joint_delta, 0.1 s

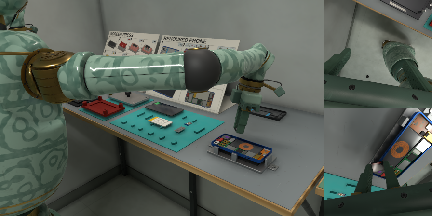R joints 109 70 -108 70 141 -112 90, 469 -529 62, -17 15 -97, -82 -57 6, 24. L joints 103 83 -65 127 164 -144 104, 354 374 212, 0 0 -100, 0 -100 0, 110. Torso joints 261. Base. Camera -289 -800 463, 74 55 -38, 57 -82 -7

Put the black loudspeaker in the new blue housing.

R516560498532439544609498
